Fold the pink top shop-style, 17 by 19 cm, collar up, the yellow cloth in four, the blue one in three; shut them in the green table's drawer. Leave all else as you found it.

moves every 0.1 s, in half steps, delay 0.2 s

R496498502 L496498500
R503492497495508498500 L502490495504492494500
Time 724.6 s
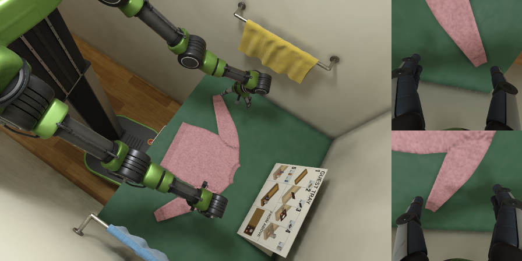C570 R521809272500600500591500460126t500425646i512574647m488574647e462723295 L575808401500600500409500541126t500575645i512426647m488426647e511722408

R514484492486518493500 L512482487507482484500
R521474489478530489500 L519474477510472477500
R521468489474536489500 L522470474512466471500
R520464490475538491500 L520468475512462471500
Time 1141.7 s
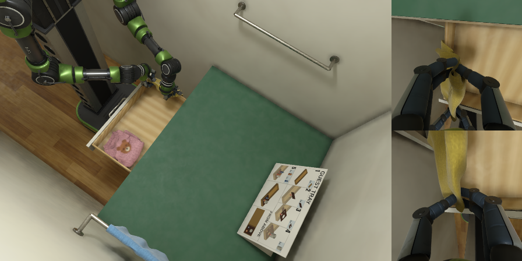C570 R463837438528596510447524419002t500493641i512511645m488512645e357762404 L491836419518597517447524419000t500505641i512493644m488492644e436762490

R481528475500502496500 L482530477
R481530475 L483530474501502497500
R484528476 L483528474
R484530476501500497500 L483528474
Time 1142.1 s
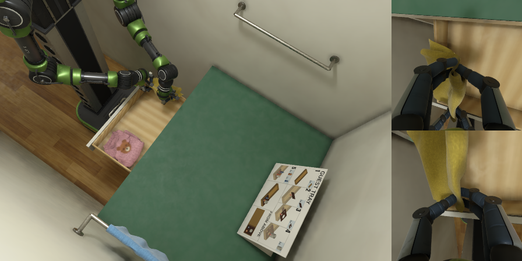C570 R461841434529595511447525419002t500493642i512511645m488512645e355762405 L489841416520596518447525419000t500505641i512493644m488492644e437762487

R484530476 L484530476499500498500
R484530476 L484530476498500496500
R484530476499500498500 L484528476
R482528477 L482528477
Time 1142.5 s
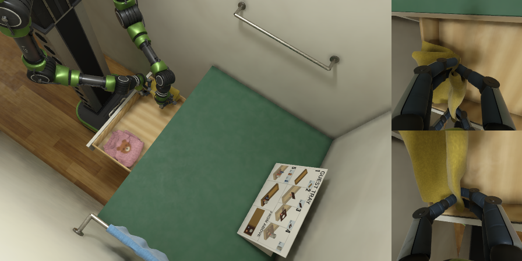C570 R458846430531594511447527419002t500493642i512511645m488512645e354762406 L486846412521596518447527419000t500505641i512493644m488492644e439761483

R482528477 L482528477
R482526477499502498500 L484526476
R482524477 L485524478
R485522478 L485522478
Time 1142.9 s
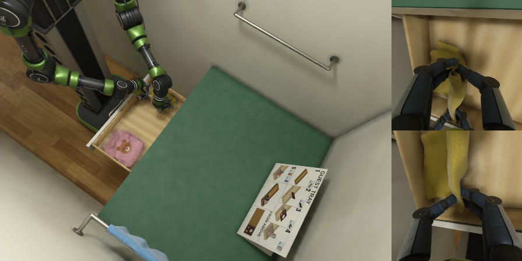C570 R456851426532594511448527419002t500492642i512511645m488511645e353762407 L484851407522596518448527419000t500505641i512493644m488492644e440760480

R486520482500500500500 L486520482
R490518485 L487516484
R490514487 L490512485
R491512489 L491510489
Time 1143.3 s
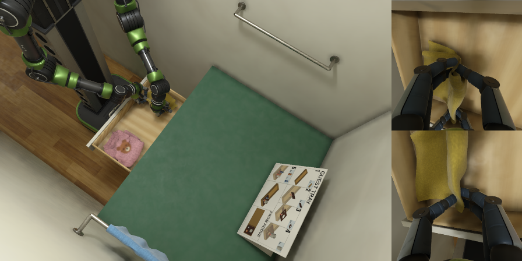C570 R453855422532594511447527420002t500492642i512511645m488511645e353762408 L481855404522596518448527419000t500505641i512493644m488492644e441759475

R493508492 L494510491
R495506493 L495506493
R497504497 L497504497
R497502499
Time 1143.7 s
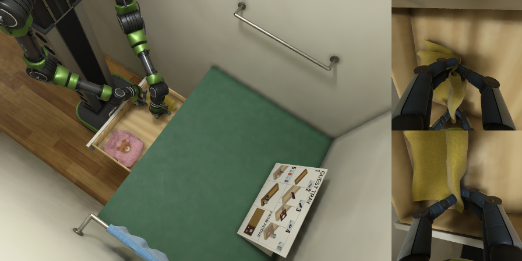C570 R452858420532594511447527420002t500492642i512511645m488511645e354762408 L480858401522596518447527419000t500505641i512493644m488492644e442758472

hold
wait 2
L498498501502500499500
R498498501
R497500499 L498500501
